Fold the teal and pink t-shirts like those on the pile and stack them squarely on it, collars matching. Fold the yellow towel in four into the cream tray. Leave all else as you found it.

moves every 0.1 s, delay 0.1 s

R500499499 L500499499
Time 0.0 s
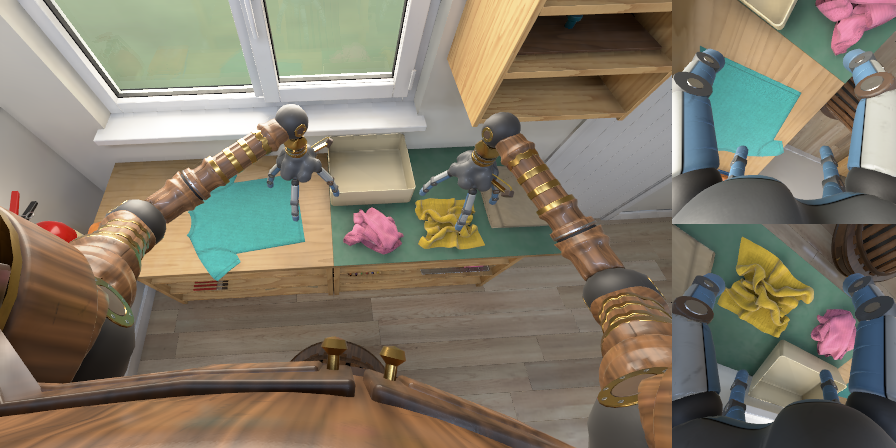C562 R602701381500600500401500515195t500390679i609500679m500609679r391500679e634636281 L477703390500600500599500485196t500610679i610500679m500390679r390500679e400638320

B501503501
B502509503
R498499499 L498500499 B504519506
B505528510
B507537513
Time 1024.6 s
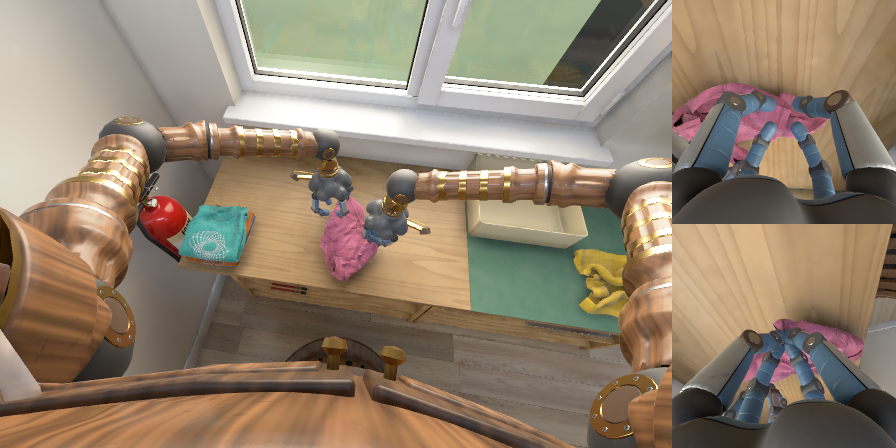C562 R537716352490599501407491465001t500491679i509500681m501512680r488503681e631601315 L503718381508600494442510581040t500530679i530500679m500471679r471500679e408608346

L505514498502500501500
L503514499
L501511498
L500508499
hold
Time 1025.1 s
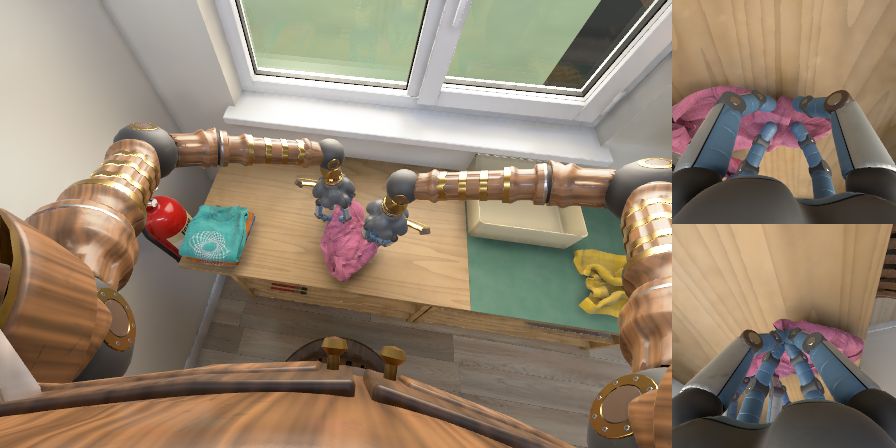C562 R537716352490599501407491465001t500491679i509500681m501512680r488503681e631601315 L504726380506600495442507581040t500530679i530500679m500471679r471500679e412612346

hold
hold
L499499497t500495500i495500500m500505500r505500500
L499498495
L499497495t500495500i495500500m500505500r505500500
L499497495t500495500i495500500m500505500r505500500
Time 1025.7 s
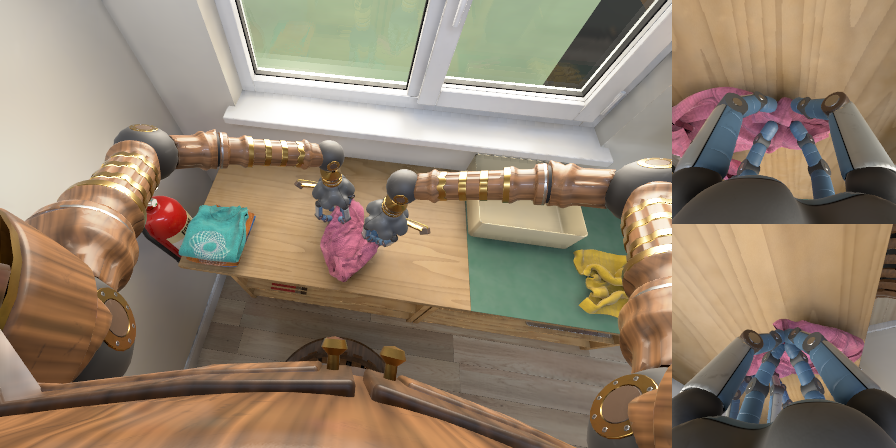C562 R537716352490599501407491465001t500491679i509500681m501512680r488503681e631601315 L504725379506600496442507581032t500526679i526500679m500474679r474500679e411612346

L499498495t500495500i495500500m500505500r505500500
L499499496t500495500i495500500m500505500r506500500
L500499497t500495500i494500500m500506500r506500500
Lt500495500i494500500m500506500r506500500
Lt500494499i494500499m500506499r507500499
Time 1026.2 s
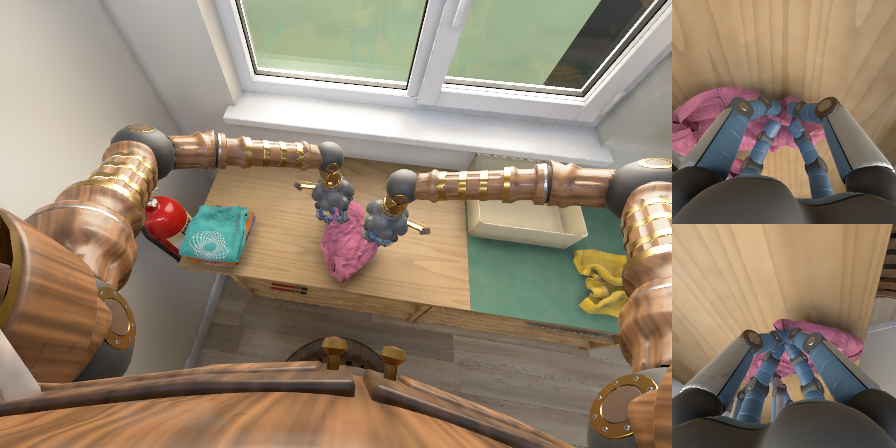C562 R537716352490599501407491465001t500491679i509500681m501512680r488503681e631601315 L504725378506600496442507581019t500519679i519500679m500481679r481500680e411612345

Lt500494499i494500499m500507499r507500499
Lt500495500i494500500m499507499r507499499
Lt500495500i495500500m499507499r508499499
Lt500494499i493499499m500508498r509500498
Lt500493499i492499500m500509499r505501497
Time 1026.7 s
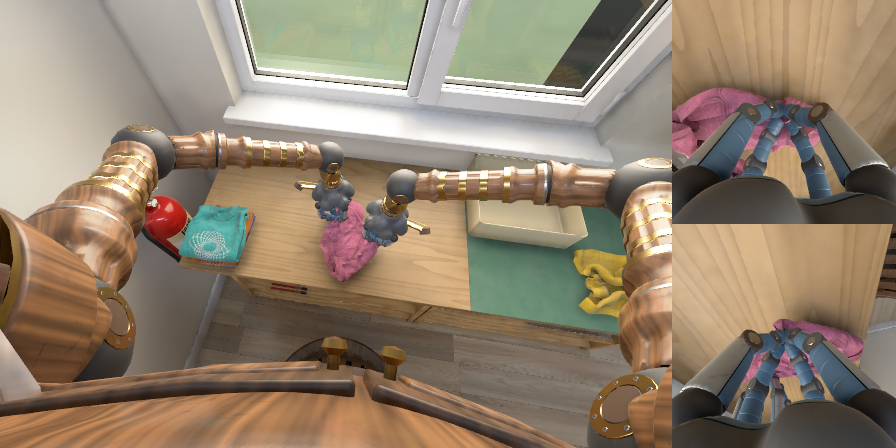C562 R537716352490599501407491465001t500491679i509500681m501512680r488503681e631601315 L504725378506600496442507581007t500512680i513501681m500486681r485499682e411612345

Lt500492499i490499500m500504498
Lt500494498i490499498m501508496r509501496
Lt500486491i477499486m501523487r524501488
Lt500476484i462499474m501537477r538501477
Lt500469478i453499464m502546467r546501467
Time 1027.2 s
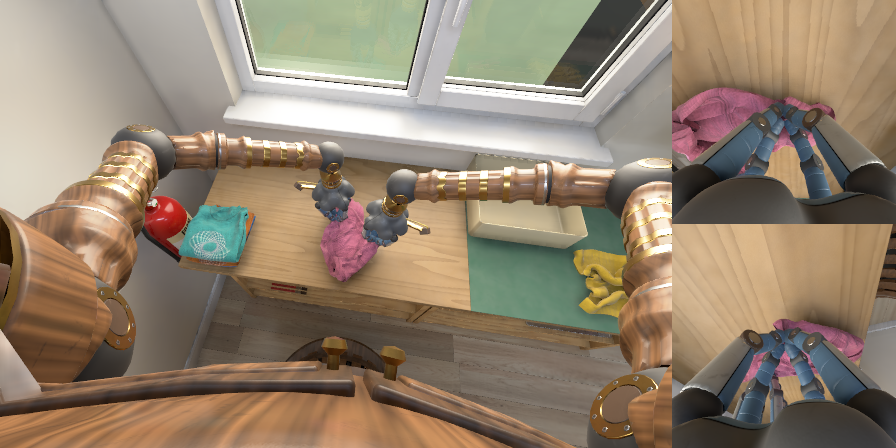C562 R537716352490599501407491465001t500491679i509500681m501512680r488503681e631601315 L504725378506600496442507581003t500510681i511502684m499488682r487499682e411612345

hold
Lt500470479
Lr545500466
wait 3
L499495499
L498491498
L495487498500499500500
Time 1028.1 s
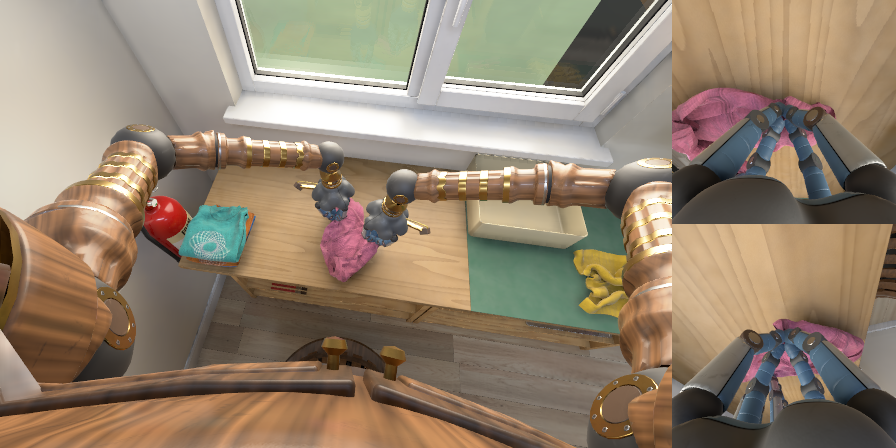C562 R537716352490599501407491465001t500491679i509500681m501512680r488503681e631601315 L504724377506600496442507581001t500510681i511502683m499489682r488500682e410612345

L493485499500497500500
L490484498500493499500e487493498
L488486497500489498500e483495495
L485488497500488498500
L483490497500488499500
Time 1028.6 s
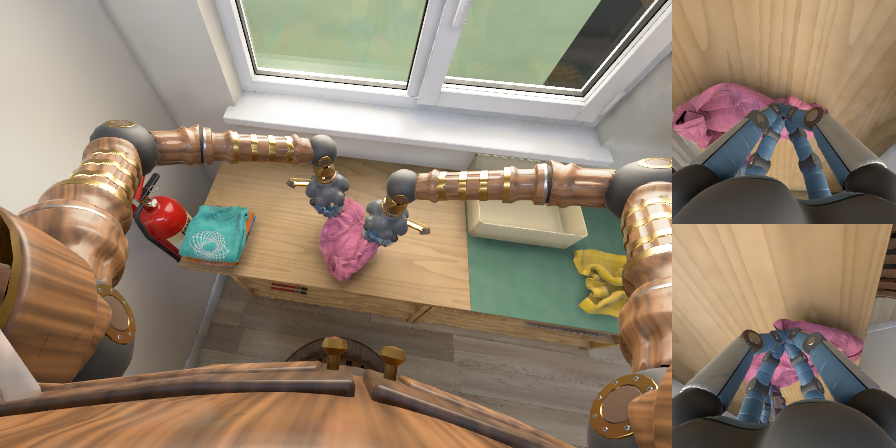C562 R537716352490599501407491465001t500491679i509500681m501512680r488503681e631601315 L499716377509600497432508573000t500509681i511502683m499489682r488500682e400608343

L485493498500490499500
L489496498500493499500
L494498498
hold
hold
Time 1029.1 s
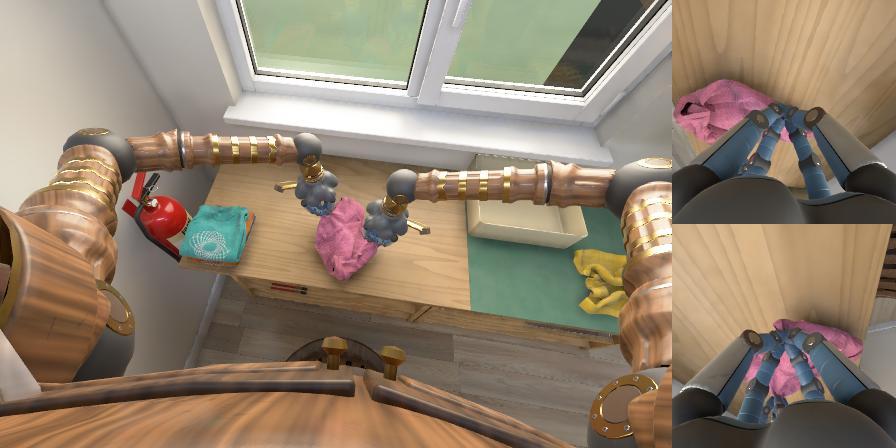C562 R537716352490599501407491465001t500491679i509500681m501512680r488503681e632601315 L493714376511599498423509563000t500509681i511502683m499489682r488500682e395608340

hold
hold
hold
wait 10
R503495499500503500500 L494495498500497500500
R507489499500505501500 L488490497499494500500
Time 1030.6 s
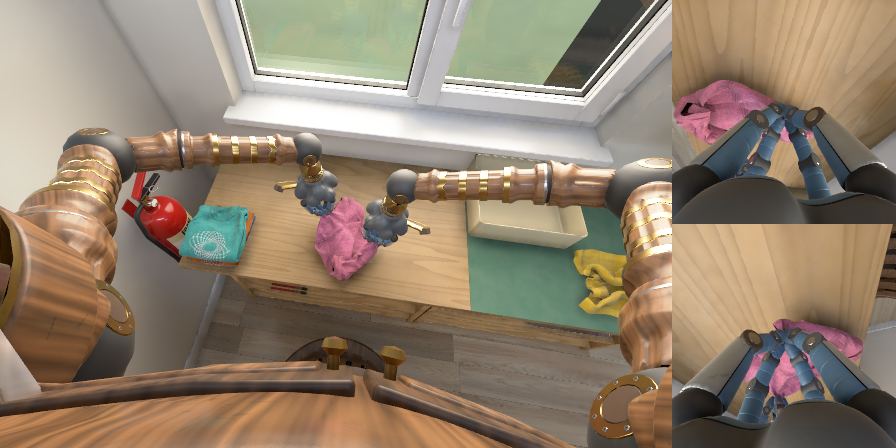C562 R537716352490599501407491465001t500491679i509500681m501512680r488503681e631601315 L493714376511599498423509564000t500509681i511502683m499489682r488499682e395608340

R510483500500507501500 L483484495499492499500
R512479501499509501500 L479480495499491499500
R513475502499511501500 L477477496498489499500
R515473504499513501500e514487493 L476475497498488499500
R516472505498513501500 L477474500498487499500e479488489
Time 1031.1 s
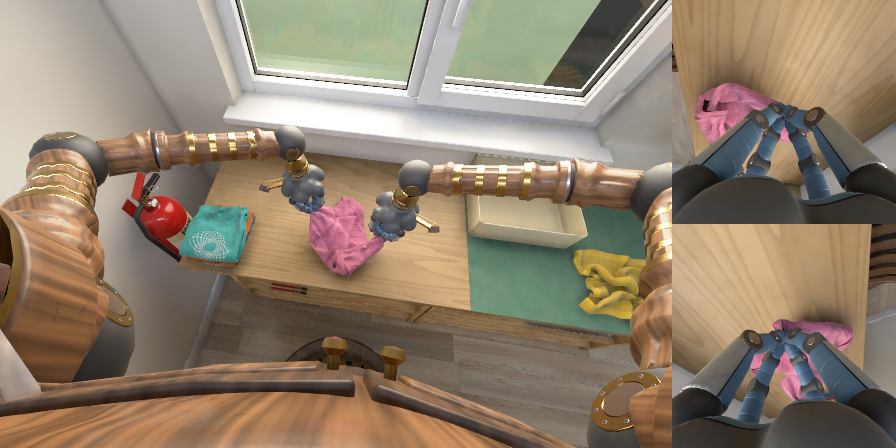C562 R543706353488599502403489479001t500491679i509500681m501512680r489503681e639597311 L483705375512599498414512550000t500509681i511502683m499489682r488499682e384605334

R517471506498512501500 L479473502497487499500e482487491
R518470507498513501500 L481472503497486499500e484489491
R518469509498513501500 L482471503498485500500
R516469510498513501500 L484470504498485500500
R514469511498512501500 L487471505497486499500
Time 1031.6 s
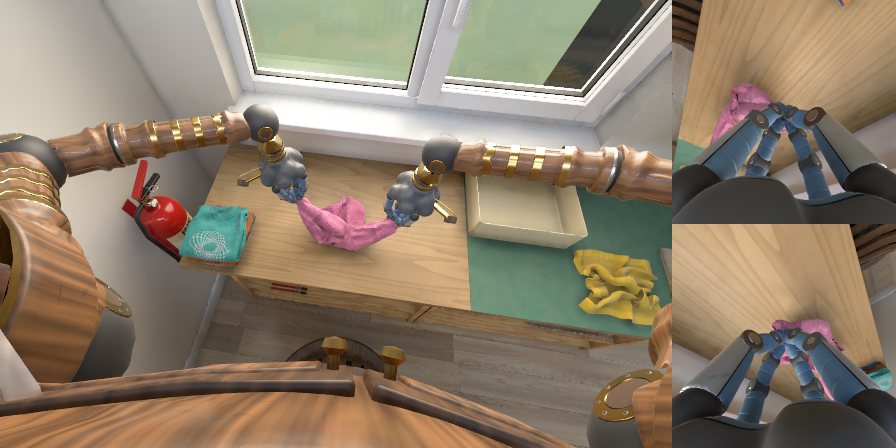C562 R552690357487599502401487504001t500491679i509500681m501512680r489503681e647589306 L471690376515599498404515525000t500509680i511502683m499489682r488499682e372599327

R513470514499510501500 L490471508498489500500m501544466
R511471516499508501500 L492471511498491501500
R510471518499507501500e501484503 L496471514498492500500e502484509
R509470520499506501500e500483505 L498471518499492500500
R508471520499505501500i460499467e498486506 L498470520499492501500
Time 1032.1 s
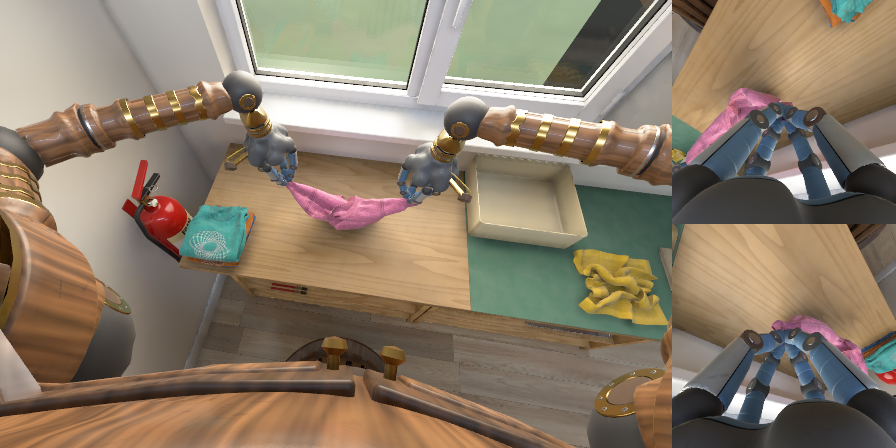C562 R558674366485599502404485523001t500491679i509501681m501512680r489503680e651581304 L466674382516599497401516504000t500509680i511502683m499489682r488499682e368592326

R507471519500505501500e497488506 L500470519499493500500
R506470519500504500500e496487507 L501470519499496500500
R506471519500502500500e494487509 L501471518499497500500
R505474518500502500500e494487509 L502473519500497500500
R504477517e494487509 L502477517
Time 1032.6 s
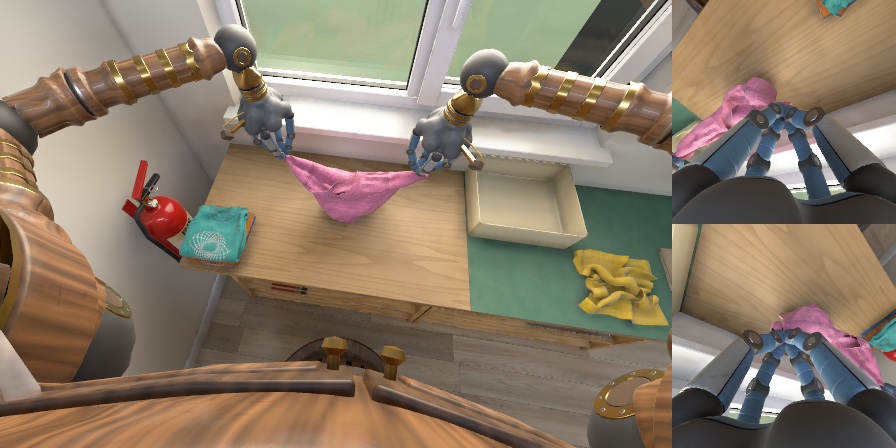C562 R562658378484599502406484531001t500491679i509501681m501512680r489503680e650573306 L466658393516599497401515493000t500509680i511502683m499489682r488499682e371583332

R503480514500501500500e494490508 L502481514500499500500
R502485509500501500500 L502485510500498500500
R501492504 L501492504
hold
hold
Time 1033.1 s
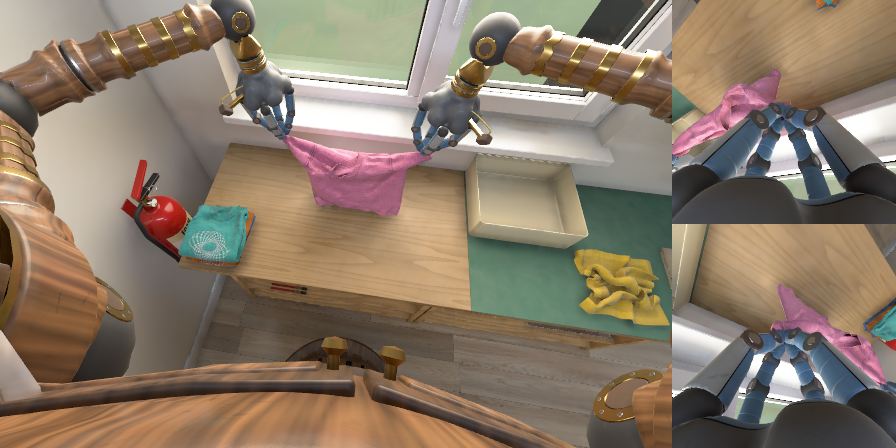C562 R563648384484599502407484533001t500491679i509501681m501512680r489503680e648567309 L467648400516599497402515490000t500509680i511502683m499489682r488499682e374578336

R501499498
L501499499
hold
R501499498
hold
